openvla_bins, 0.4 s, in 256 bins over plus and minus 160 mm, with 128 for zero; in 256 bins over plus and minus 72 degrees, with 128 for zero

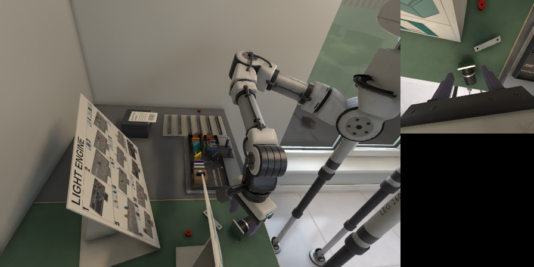R 114 234 565, -11 79 60, -51 -56 65, 64. Base. Camera 1389, 10 -79 -60

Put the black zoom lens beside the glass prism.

124 146 140 128 128 128 149 128 128 128
